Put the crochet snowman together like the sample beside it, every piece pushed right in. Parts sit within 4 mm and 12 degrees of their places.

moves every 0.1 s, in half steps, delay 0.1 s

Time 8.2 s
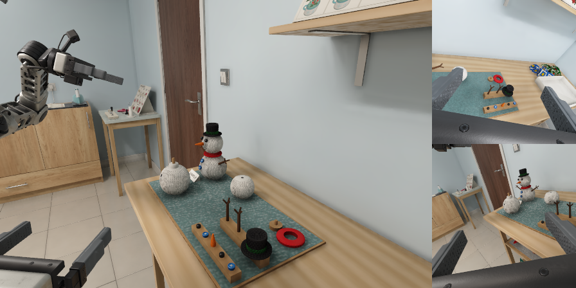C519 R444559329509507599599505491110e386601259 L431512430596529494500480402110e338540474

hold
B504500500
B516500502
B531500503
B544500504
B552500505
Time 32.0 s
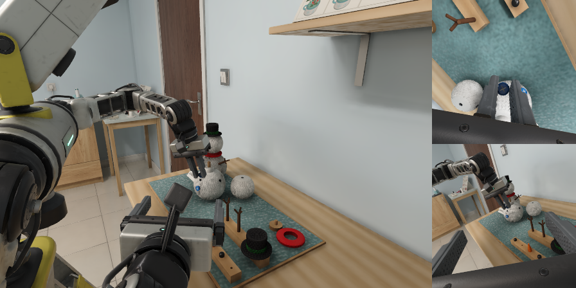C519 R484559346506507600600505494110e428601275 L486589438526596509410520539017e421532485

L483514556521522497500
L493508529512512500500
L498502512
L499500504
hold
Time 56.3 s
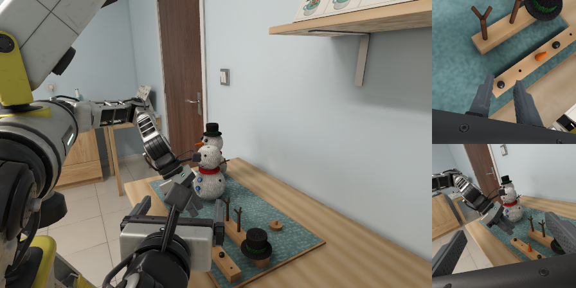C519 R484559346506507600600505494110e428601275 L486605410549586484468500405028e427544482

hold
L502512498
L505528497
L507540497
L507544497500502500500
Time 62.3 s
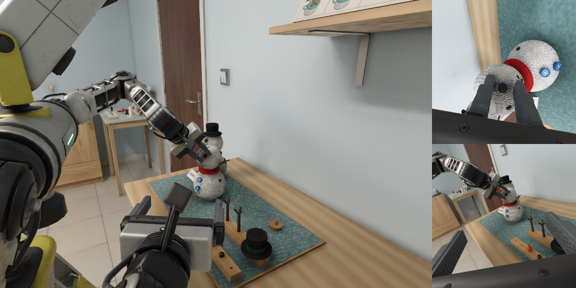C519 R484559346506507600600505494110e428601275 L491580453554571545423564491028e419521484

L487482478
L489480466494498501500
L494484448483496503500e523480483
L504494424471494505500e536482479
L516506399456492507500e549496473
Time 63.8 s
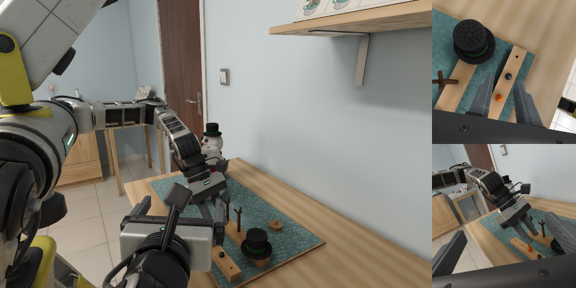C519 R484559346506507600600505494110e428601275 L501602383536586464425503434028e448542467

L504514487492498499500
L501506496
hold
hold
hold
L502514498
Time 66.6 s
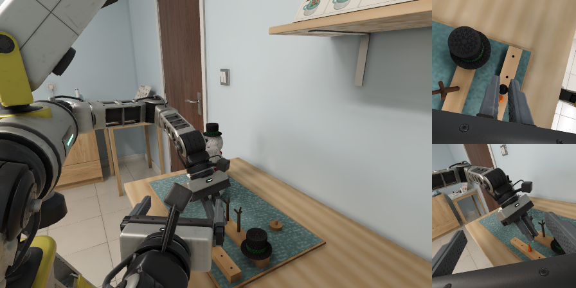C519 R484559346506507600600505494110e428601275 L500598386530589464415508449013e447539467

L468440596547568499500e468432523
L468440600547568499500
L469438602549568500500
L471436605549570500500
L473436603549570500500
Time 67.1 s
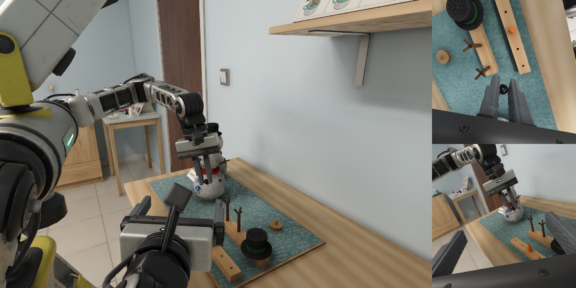C519 R484559346506507600600505494110e428601275 L491581413517598491403518515013e438522474

L473440603549570498500
L475446603549568498500e439470525
L477464604549568500500
L477484602547568499500
L479506594545564499500
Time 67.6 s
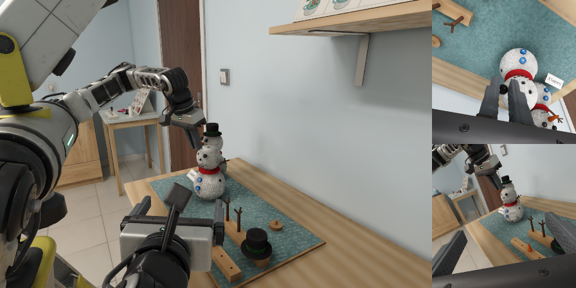C519 R484559346506507600600505494110e428601275 L484566441524594523435498576013e422514481

L483516582541556499500
L488516559529542499500
L492512537518526499500
L495506517510512500500
hold
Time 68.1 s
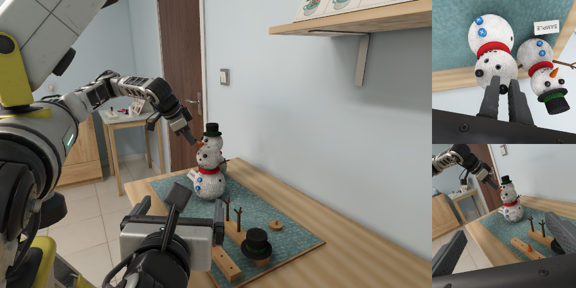C519 R484559346506507600600505494110e428601275 L480568460540584537475471592013e404521488

hold
L493512495
L485528490
L485536490
L489534492498502500500e496506501
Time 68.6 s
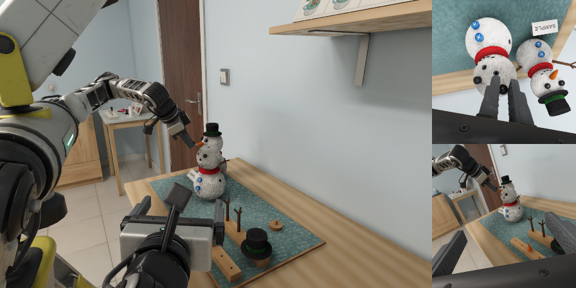C519 R484559346506507600600505494110e428601275 L478571460540583538476469592013e403523488

L498526498
L508514503
L513510504
L513508506
L511508506
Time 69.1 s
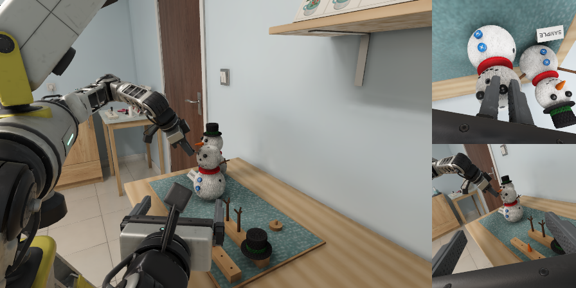C519 R484559346506507600600505494110e428601275 L478578459541584537477470593013e404524488

L512510504500498500500
L513510504
L513508504
L510504504
hold
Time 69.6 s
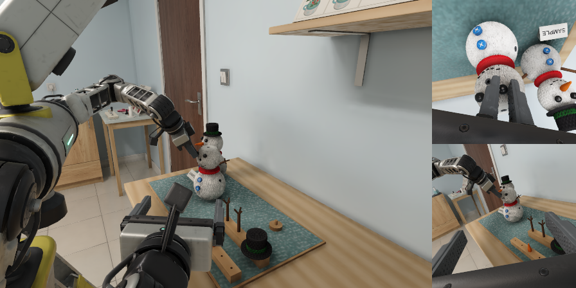C519 R484559346506507600600505494110e428601275 L482580461540584537476470592013e407525488

hold
hold
L500502500500500500515
hold
hold
hold
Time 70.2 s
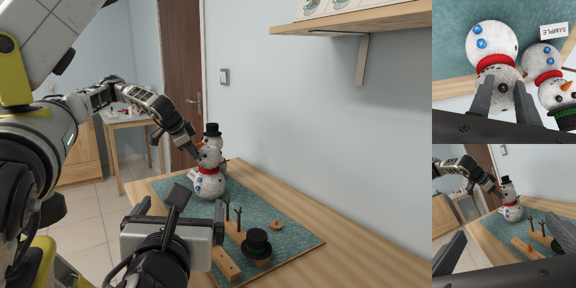C519 R484559346506507600600505494110e428601275 L482580461540583538476470592028e407525488

L498496500
L492492497
L487486492
L482480489
L479482480496492499503
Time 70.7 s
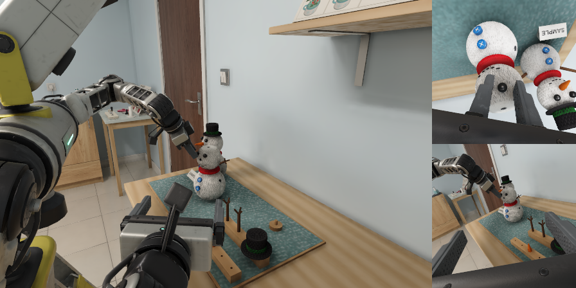C519 R484559346506507600600505494110e428601275 L481578460540583538476470592028e406524488

L479490468490482500500
L484504451480468501500
L490520436467452501500
L494532424460440500500
L495538416458434499500e562502480
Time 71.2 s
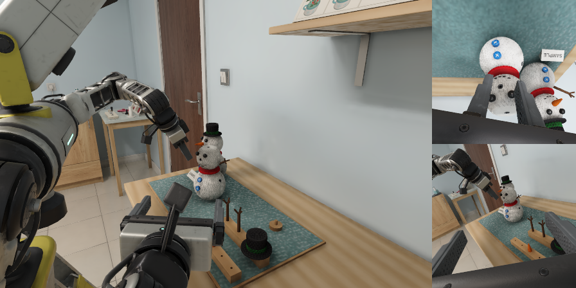C519 R484559346506507600600505494110e428601275 L476578449532589533454484587031e413522486

L496540412455432501500
L498540411453432501500
L500538411454430499500
L501536409454430499500
L503536409453430501500
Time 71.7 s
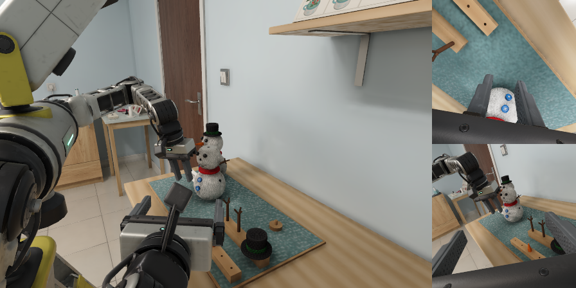C519 R484559346506507600600505494110e428601275 L475589425518598508410513541031e428527481

L508536412453430501500e524538490
L521536418454430499500e522540491
L538534425454430499500
L557532434454432499500
L576532443456436497500
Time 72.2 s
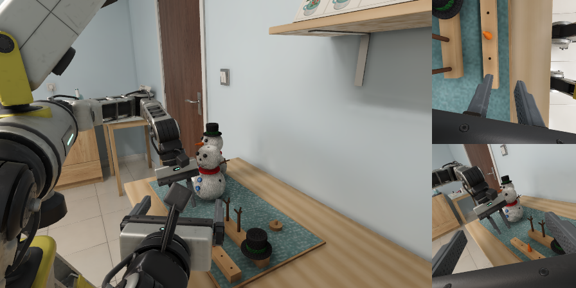C519 R484559346506507600600505494110e428601275 L480599401523595477406515469031e435538478

L574526457464446498500
L555518472474460498500
L535510485484476497500
L517504495494490497500
hold
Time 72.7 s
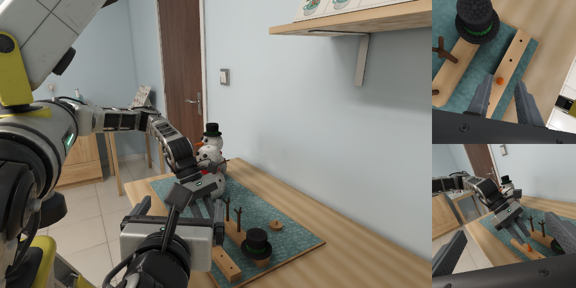C519 R484559346506507600600505494110e428601275 L496605390537585463430499429031e440551472

hold
L500500502500500500500
hold
hold
L502514498
L505530497
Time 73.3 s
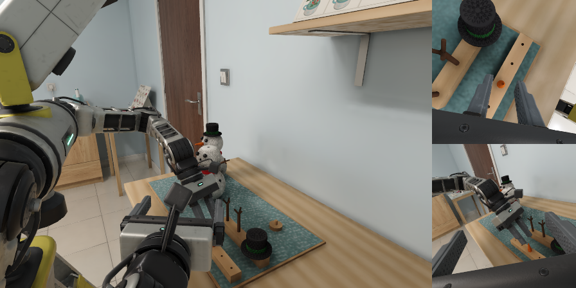C519 R484559346506507600600505494110e428601275 L496605390538585463430500428031e440551472

L505542497
L505546495
L503536496
L500522498
L500510500500498500500
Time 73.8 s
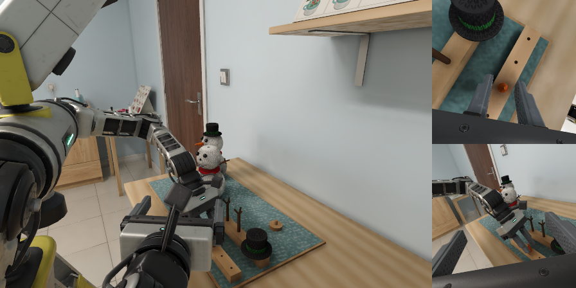C519 R484559346506507600600505494110e428601275 L497615389537585463430500428031e440557470

Le504494499
hold
hold
hold
L500500500500500500469
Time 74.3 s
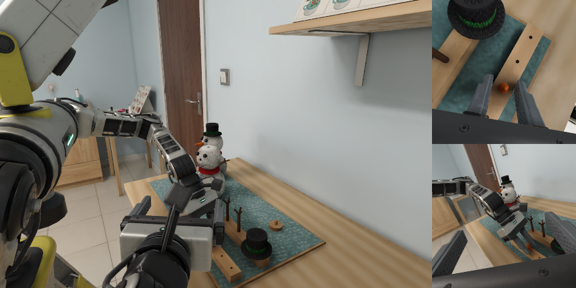C519 R484559346506507600600505494110e428601275 L497616389538585464431500428031e440557470

hold
hold
hold
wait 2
L500490500
L500478500
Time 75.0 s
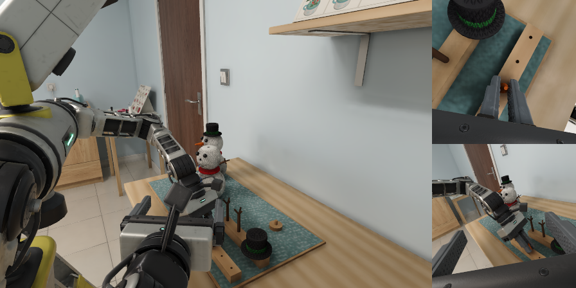C519 R484559346506507600600505494110e428601275 L497616389538585464431500428012e440556470

L500462500
L500446502502502500500
L498434512510508500500
L494424525522516502500
L489412545536528502500
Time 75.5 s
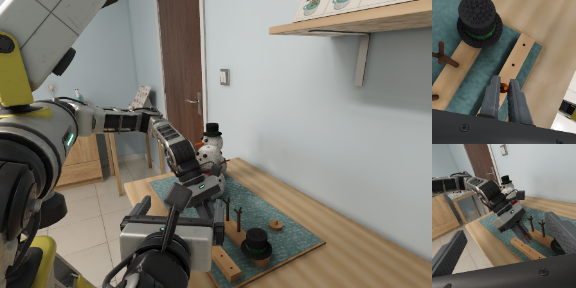C519 R484559346506507600600505494110e428601275 L497602391537587467428504431012e442546472

L486406561550538502500
L485410570561544502500
L484422576564546502500e502410488
L485440581566548503500e496422489
L487454583568548503500
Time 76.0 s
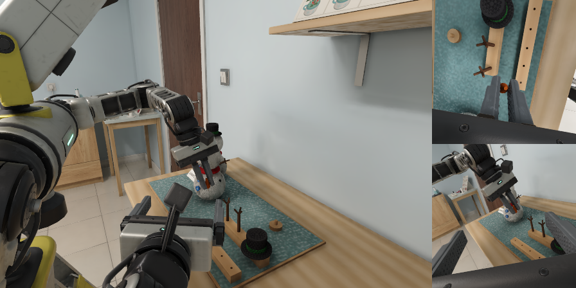C519 R484559346506507600600505494110e428601275 L493580407530595498410528466012e442526471

L487468583568548503500
L487478581569550501500
L489496581569550501500
L491512580566548503500
L493526570561544502500
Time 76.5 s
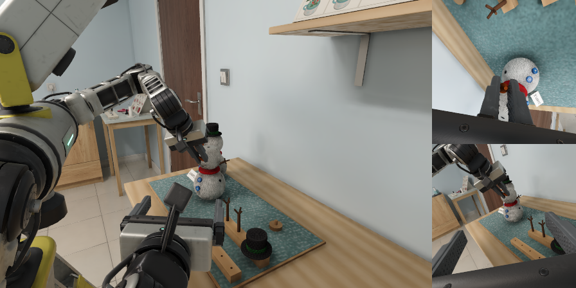C519 R484559346506507600600505494110e428601275 L489573429539582542409527531012e439515471

L493530558553538500500
L494524539538526500500e500500500
L496514524522516500500
L498506510510508502500
hold
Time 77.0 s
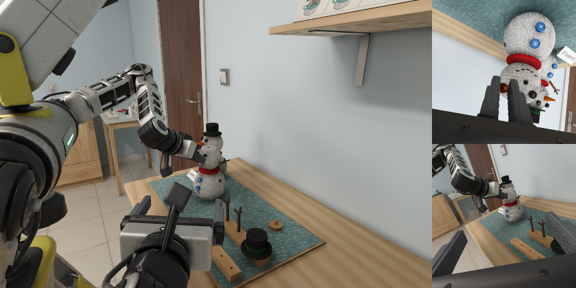C519 R484559346506507600600505494110e428601275 L488579443554560559424506565012e437515472

hold
hold
L489508508
L475516518
L466520525498500498500
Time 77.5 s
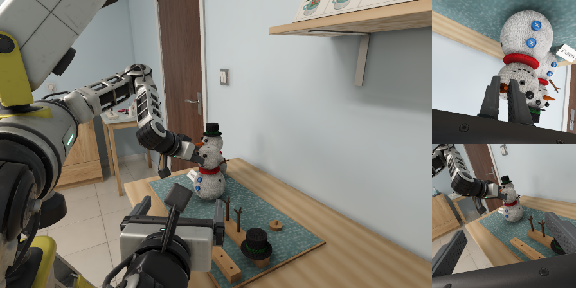C519 R484559346506507600600505494110e428601275 L486580445554560559424504565012e436515473

L469520527
L484516526
L499508520
L508504513
L510502512
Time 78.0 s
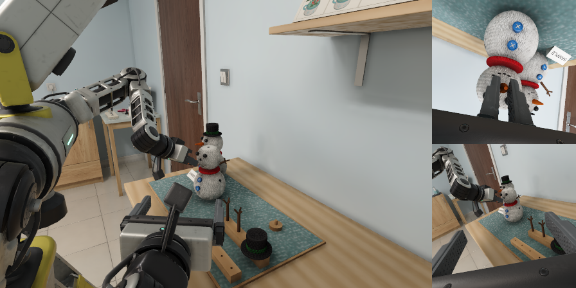C519 R484559346506507600600505494110e428601275 L481584451555560559424506565012e429518479

L510502512
L510502512500502500500
L510502514500504500500
L510502514500504500500
L507502509
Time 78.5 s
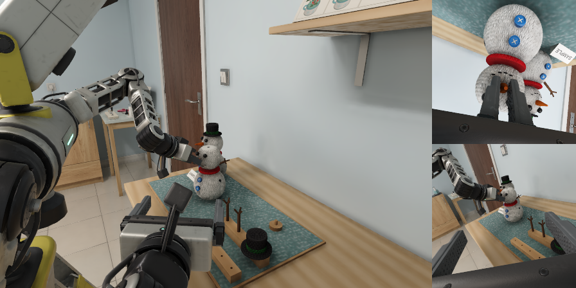C519 R484559346506507600600505494110e428601275 L484585455556559558426505567012e426518480

L503502505500502500500
hold
hold
hold
L502502502500500500518
hold
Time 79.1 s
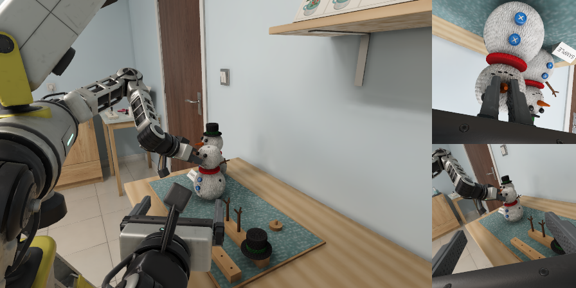C519 R484559346506507600600505494110e428601275 L485585456557559557426505568012e425518481

hold
hold
L495498495
L489494490
L483490479
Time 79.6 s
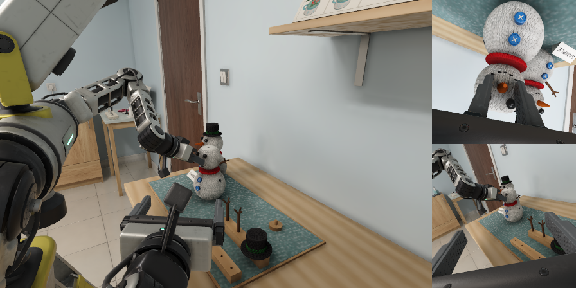C519 R484559346506507600600505494110e428601275 L485585456557559557426505568030e425518481

L475484470
L471484465494496501506
L478486462484488499500
L494492463470476497500
L510498463456462495500
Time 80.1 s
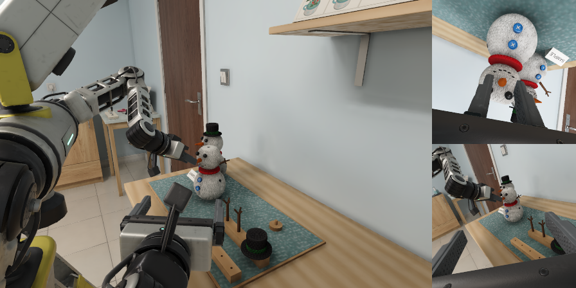C519 R484559346506507600600505494110e428601275 L478581447555562556424510564030e428517479

L522502463446454493500
L528504462438450492500e502510502
L530504462437448492500
L533502461437450492500
L535502461437450492500
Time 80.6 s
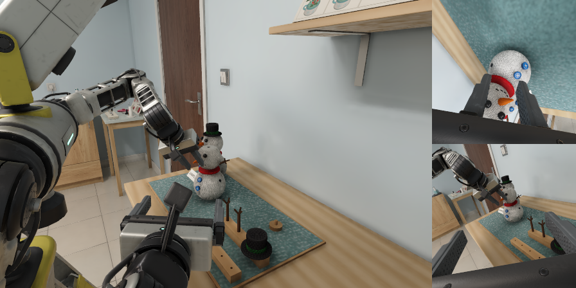C519 R484559346506507600600505494110e428601275 L484581437538584537408536513036e430520479

L535502461437448492500
L537508459437448492500
L537522459437450492500
L537542459437450492500e491546509
L539564462438450492500
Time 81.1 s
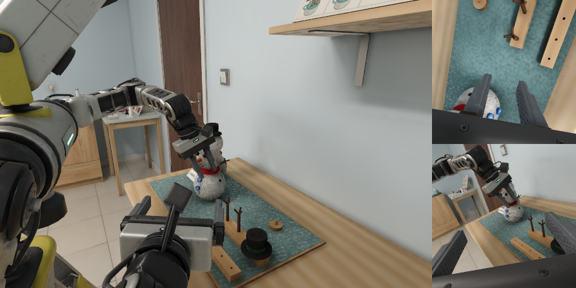C519 R484559346506507600600505494110e428601275 L494584425536593499421530446036e428529481

L534572467446456493500
L527564474457466493500
L517542483473478494500
L505520493488490496500
hold
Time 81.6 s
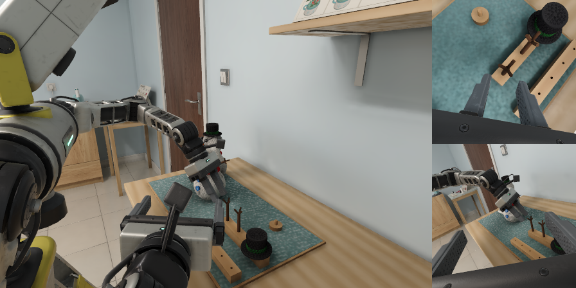C519 R484559346506507600600505494110e428601275 L503599417546584473449501414036e426543482

hold
L500500500
L504506499
L509518493502502500500
L514532490
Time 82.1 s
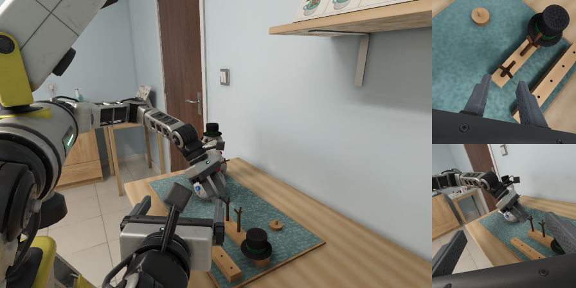C519 R484559346506507600600505494110e428601275 L503600417547584472450500414036e426544482

L520542487
L520542487500502502500
L516530490
L509516493
L503506496
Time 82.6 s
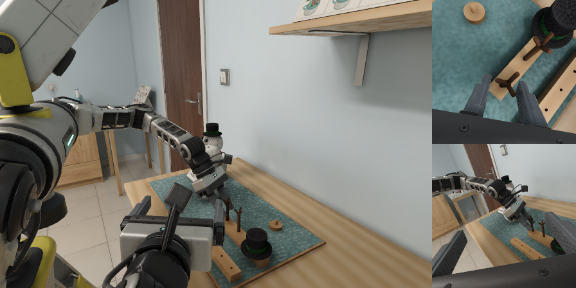C519 R484559346506507600600505494110e428601275 L508610414546584472448500414036e432549479

L500502500
hold
L500500502500500500464
hold
hold
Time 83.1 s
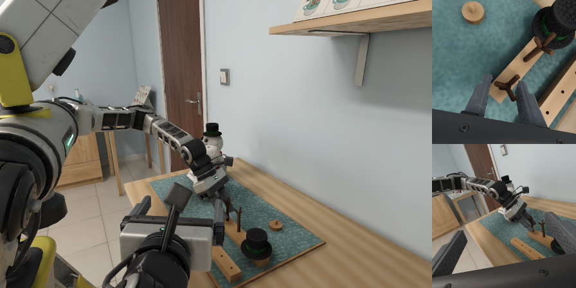C519 R484559346506507600600505494110e428601275 L508611414546584472448500415018e432550478

hold
hold
hold
L500488500
L500472500e502480502
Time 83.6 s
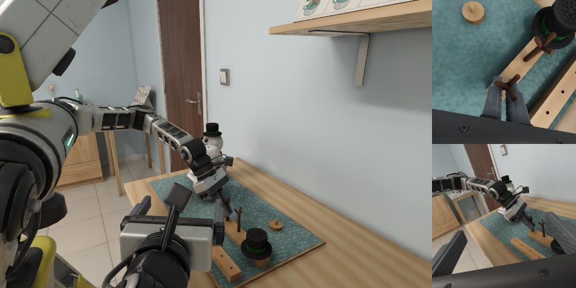C519 R484559346506507600600505494110e428601275 L508611414546584472448500415007e432550478

L500450500e501468504
L502438500502500502500
L502444511508502511500
L500458522517504521500
L501482543528506537500
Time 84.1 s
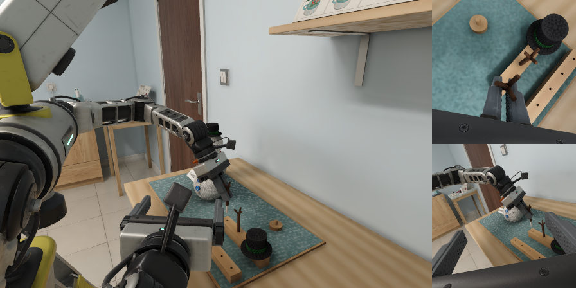C519 R484559346506507600600505494110e428601275 L508596416538590477447501415007e435540478

L501502559540510553500
L499512567545512562500
L501512571548512565500
L501512569547512560500
L501508559540510553500
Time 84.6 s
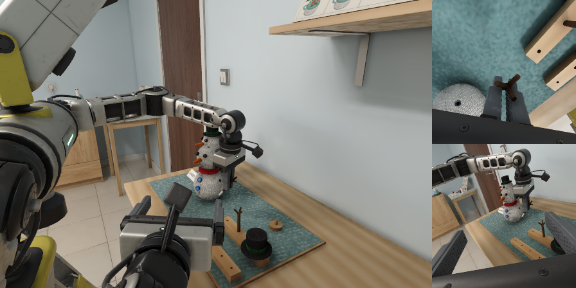C519 R484559346506507600600505494110e428601275 L508598433489599512438502422007e450533464

L499504542530508537500
L500502526519506521500
L500502514509502509500
L499502504504500503500
L500502500
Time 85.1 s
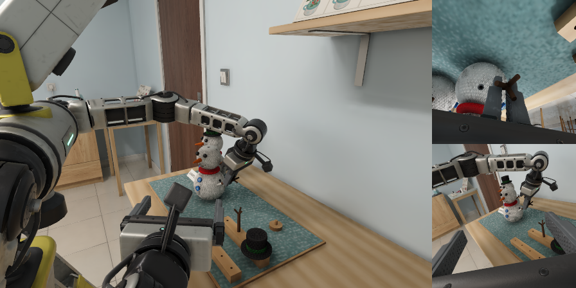C519 R484559346506507600600505494110e428601275 L508599441466589531434501425007e461535448

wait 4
L502502500
hold
hold
hold
L508496513
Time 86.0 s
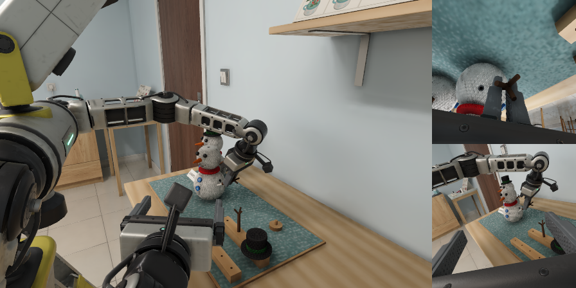C519 R484559346506507600600505494110e428601275 L508599441466589531434501425007e461535448

L518494527
L521494532
L515496531500500500500
L504500525
L495506517
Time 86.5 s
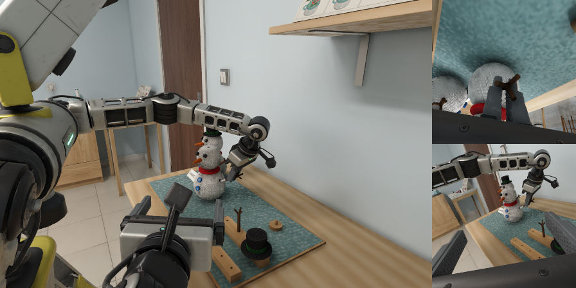C519 R484559346506507600600505494110e428601275 L512598448466589531434500425007e462536446

L492508511
L491508509
L489508508
L488510510
L488510512
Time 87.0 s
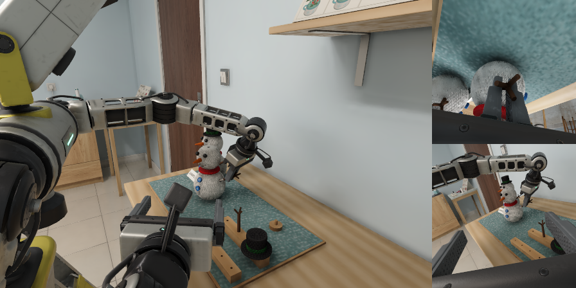C519 R484559346506507600600505494110e428601275 L510600451466589531434501425007e460536450

L486512512
L488510510
L491508509
hold
hold
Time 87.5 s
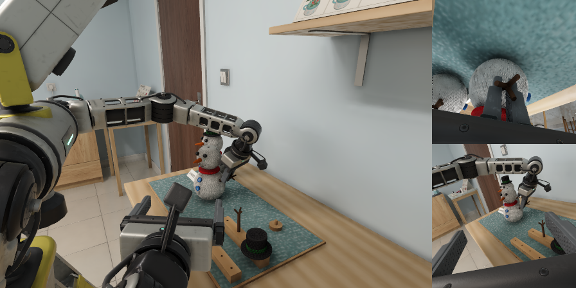C519 R484559346506507600600505494110e428601275 L507602453466589531434501425007e458537454

hold
L498502502500498502529
hold
L500502502500500500500
hold
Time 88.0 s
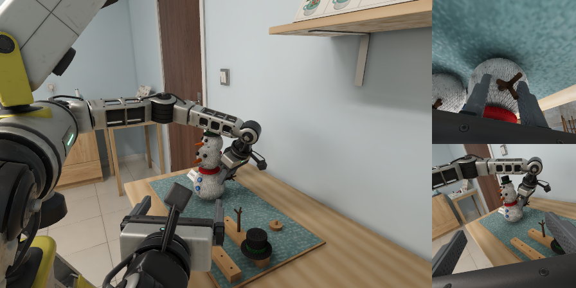C519 R484559346506507600600505494110e428601275 L506603454465589531434500425036e458537454

L502494498
L505486495
L510474489
L516462486
L518450477497500495500
L514440464490500488500
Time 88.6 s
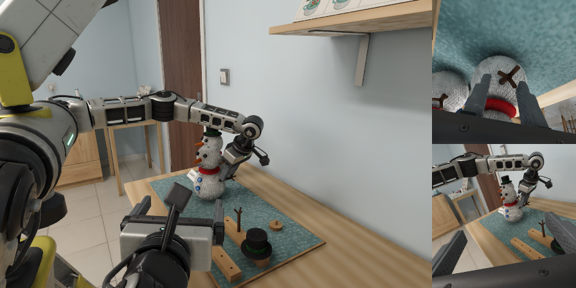C519 R484559346506507600600505494110e428601275 L509596451466589530434500425036e459533451

L508434449481498477500
L503436430471496465500
L500452411463496455500
L496478398456496446500
L497512396454496444500
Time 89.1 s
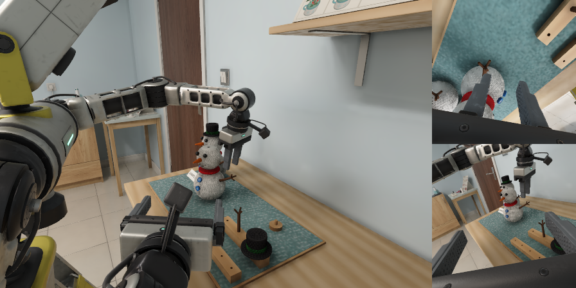C519 R484559346506507600600505494110e428601275 L511580432496600506436502423036e448526466

L496546400454496448500e446544558
L496568410459496455500
L496580426466496462500
L497572445474498472500
L496550465483500481500
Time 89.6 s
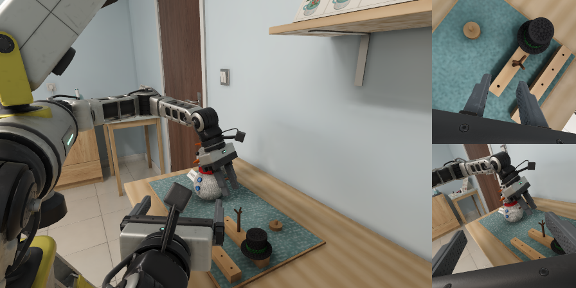C519 R484559346506507600600505494110e428601275 L510593410536590474440501420036e439538475

L497528481489500490500
L499512494
L498504498
hold
hold
